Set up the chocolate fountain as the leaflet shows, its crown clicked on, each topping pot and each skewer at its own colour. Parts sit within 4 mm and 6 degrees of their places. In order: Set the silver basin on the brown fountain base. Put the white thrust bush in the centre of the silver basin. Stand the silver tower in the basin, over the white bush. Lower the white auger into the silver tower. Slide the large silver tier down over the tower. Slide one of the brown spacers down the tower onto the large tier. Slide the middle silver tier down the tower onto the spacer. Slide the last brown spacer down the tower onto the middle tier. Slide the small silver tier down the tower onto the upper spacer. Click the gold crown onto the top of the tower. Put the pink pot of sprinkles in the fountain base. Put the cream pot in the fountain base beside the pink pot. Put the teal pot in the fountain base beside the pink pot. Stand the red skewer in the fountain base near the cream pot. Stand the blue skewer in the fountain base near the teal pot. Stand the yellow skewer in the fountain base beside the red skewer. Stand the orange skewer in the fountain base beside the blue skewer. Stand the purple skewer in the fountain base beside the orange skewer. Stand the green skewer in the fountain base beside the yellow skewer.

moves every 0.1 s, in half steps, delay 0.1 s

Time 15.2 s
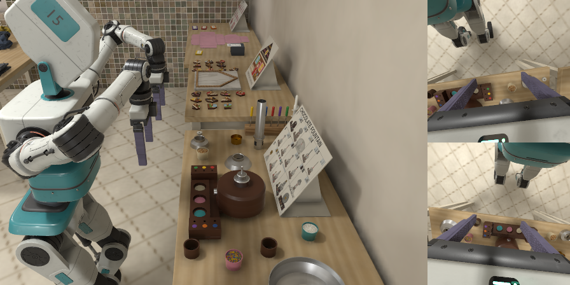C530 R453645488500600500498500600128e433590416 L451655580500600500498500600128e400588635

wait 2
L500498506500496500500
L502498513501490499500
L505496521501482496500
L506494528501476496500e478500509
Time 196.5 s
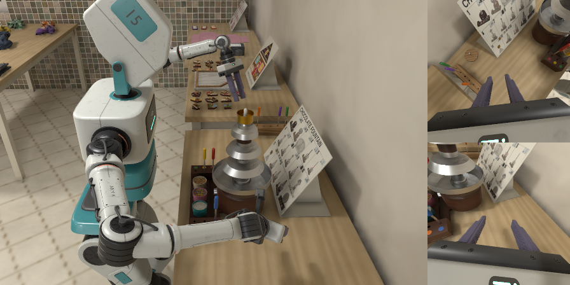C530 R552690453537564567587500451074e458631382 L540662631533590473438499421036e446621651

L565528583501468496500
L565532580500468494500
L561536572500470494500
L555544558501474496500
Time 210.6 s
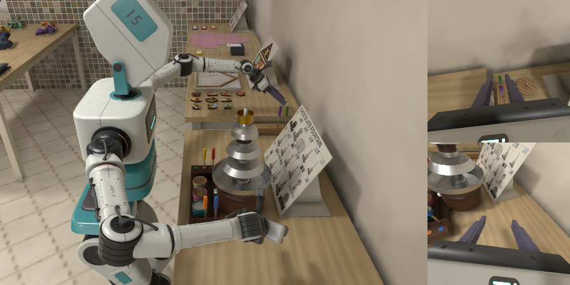C530 R552690453537564567587500451074e458631382 L595678656574567503503501400036e472625640

L503500497
hold
hold
hold
L506508500
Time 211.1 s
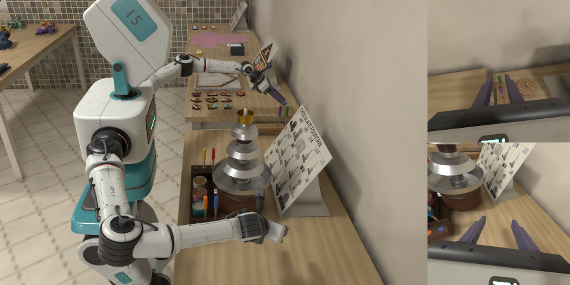C530 R552690453537564567587500451074e458631382 L596678656574567503503501400036e472625640

L511518500
L517530500501500499500
L520538499
L518536501
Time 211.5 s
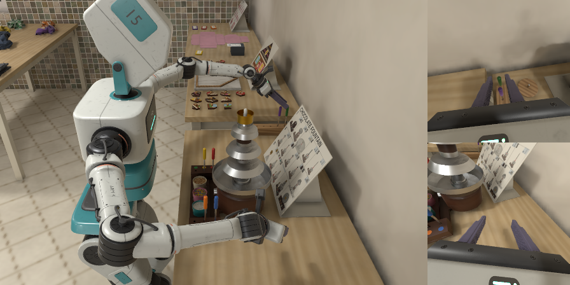C530 R552690453537564567587500451074e458631382 L599684656575566503503502400036e476629637

L518528501
L513522501
L510518501
L507510501
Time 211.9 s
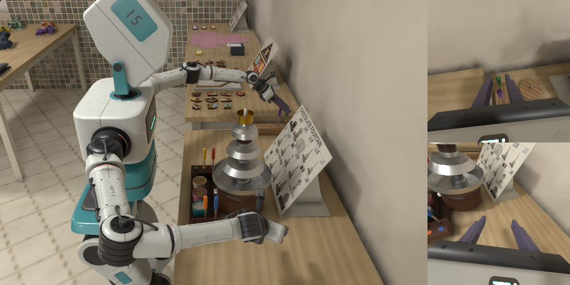C530 R552690453537564567587500451074e458631382 L602689656575566503503502400036e481632634

hold
L500500500
L499500499500500500464
hold
hold
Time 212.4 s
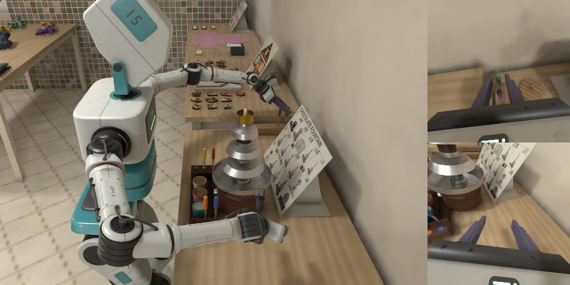C530 R552690453537564567587500451074e458631382 L603690656575566503503502400036e481633633

hold
hold
hold
hold
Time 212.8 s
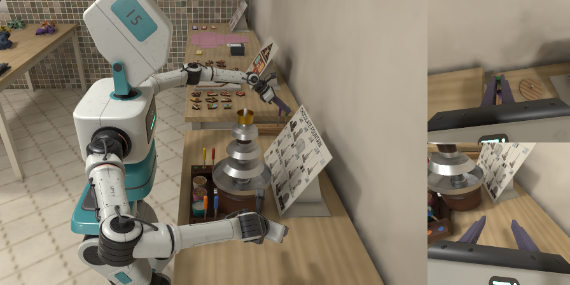C530 R552690453537564567587500451074e458631382 L603690656575566504503502400012e481633633

hold
L500484500
L501466499
L501450499
L498440496500504500500
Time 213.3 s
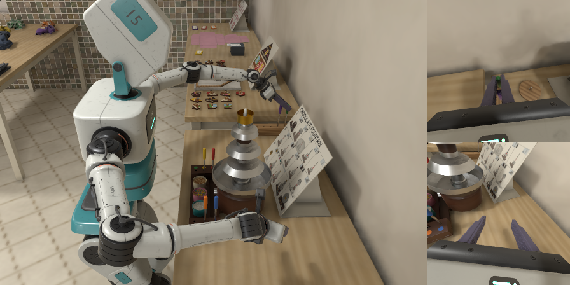C530 R552690453537564567587500451074e458631382 L603683656575566504503502400012e480629634

L482434472500516500500
L465434447500526500500
L447444431500532500500
L437456418497536500500e432480537
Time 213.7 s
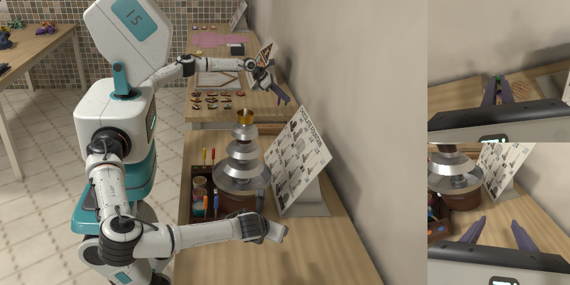C530 R552690453537564567587500451074e458631382 L595670646574566492486503401012e471624641

L430464414497536500500e434490534
L424470414499536501500e437498529
L420476416499536501500
L417480416497538500500
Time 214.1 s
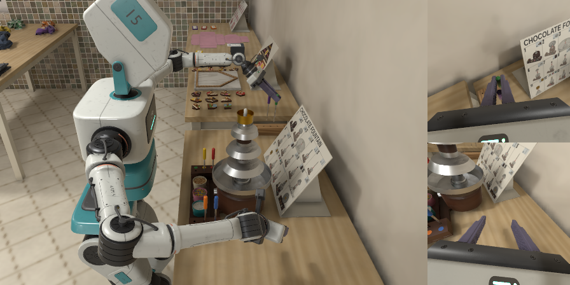C530 R552690453537564567587500451074e458631382 L579663628570566472461502408011e457623648

L414484419497538500500
L411488422499536501500
L409492425499536501500
L407494426499538501500
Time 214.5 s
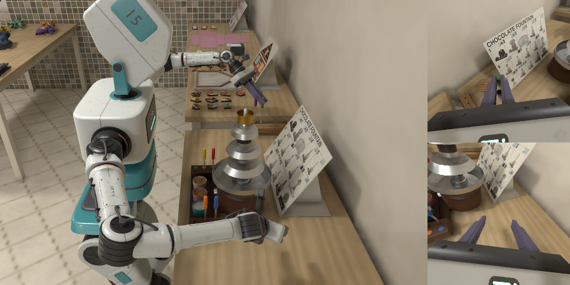C530 R552690453537564567587500451074e458631382 L559660611560566454438502422011e445625651

L406496428499538501500
L405500429499538501500
L403504428497538500500
L403506428497538500500
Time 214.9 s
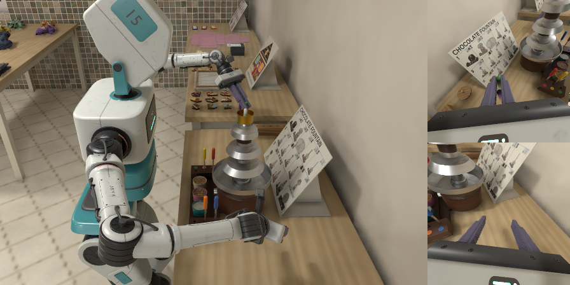C530 R552690453537564567587500451074e458631382 L538660595545565439419502442011e435627653

L403508431499536501500
L403510431499536501500
L407514429499538501500
L409518428499538501500
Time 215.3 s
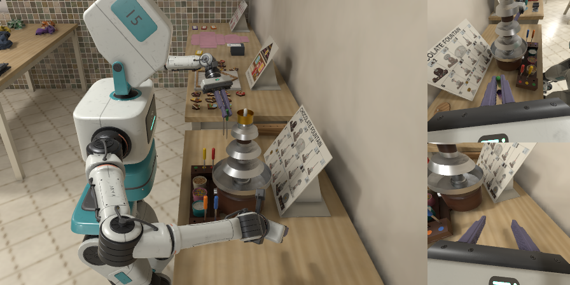C530 R552690453537564567587500451074e458631382 L517662580527565429406502466011e428629653

L412522425499538501500
L417526422499538501500
L424532420499536501500
L430536420499536501500
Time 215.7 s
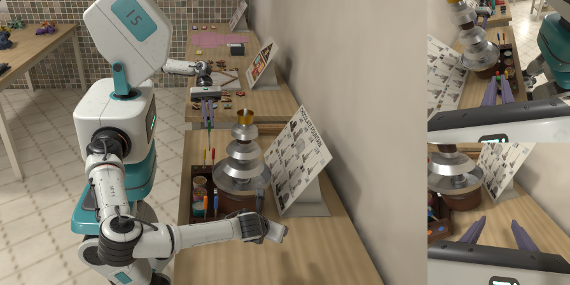C530 R552690453537564567587500451074e458631382 L498668563506565424400501494011e430629653

L443536427499532501500
L457534440499526501500
L475524465500516500500
Re501500499 L490512485500506500500e516492498
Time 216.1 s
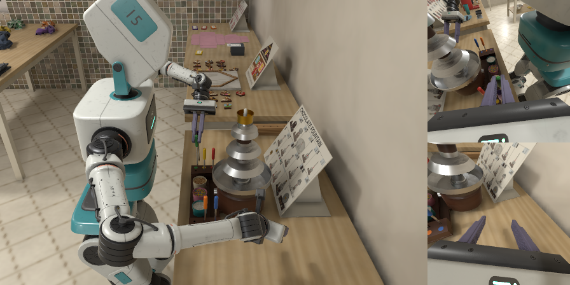C530 R552690453537564567587500451074e458631382 L488675550490565424401500514011e440629652

L498502496500502500500
L500500500
hold
hold
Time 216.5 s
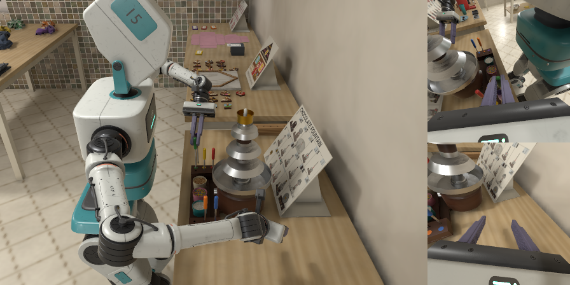C530 R552690453537564567587500451074e458631382 L488675549489565424401500515011e440627652

hold
L500508500
L500516500499500501500
L500520500
L500522500
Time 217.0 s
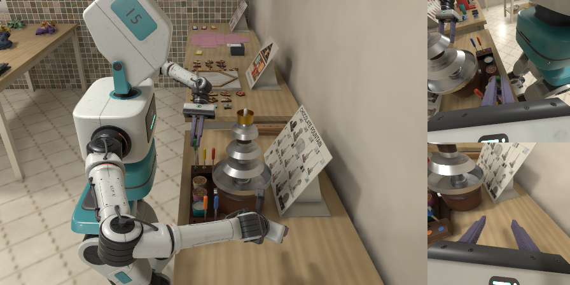C530 R552690453537564567587500451074e458631382 L488678549489564424401500515011e441628652

L501526499501500501500
L501538499503500503500
L501546499503500506500
L503544497
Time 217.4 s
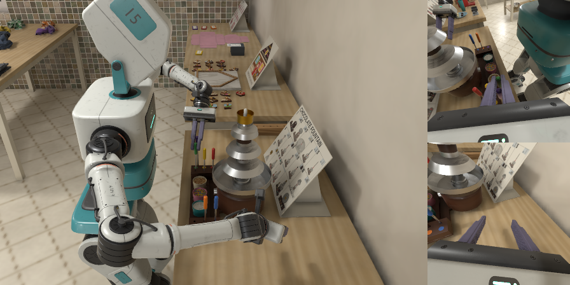C530 R552690453537564567587500451074e458631382 L488683549488566425401498514013e443628652

L500532497
L500524500
hold
hold
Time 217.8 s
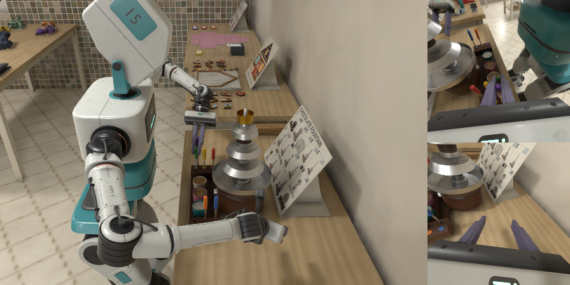C530 R552690452537564567587500451074e458631382 L488686549488566426401498514012e445629651

hold
hold
L500490500500500500500
L500468500
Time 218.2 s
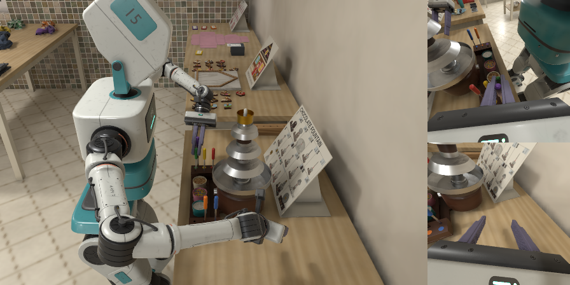C530 R552690453537564567587500451074e458631382 L488686549487566426401498515012e444629651

L500452500
L500450500
L500466500
L500482500
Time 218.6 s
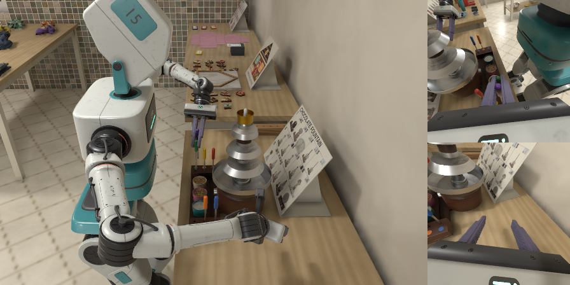C530 R552690453537564567587500451074e458631382 L488676549488566426401498514012e443628652

hold
hold
hold
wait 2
L496506502497500497500
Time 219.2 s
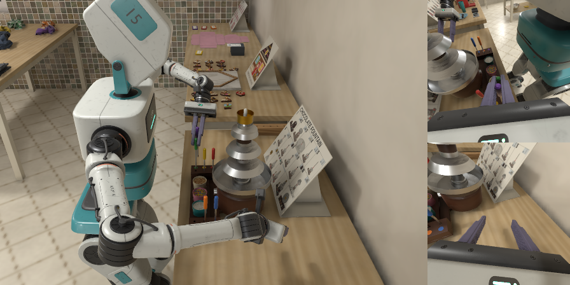C530 R552690453537564567587500451074e458631382 L488675549488566426401498514012e443627652

L493512504496500496500
L494516503497500497500
L499520501
L503526500
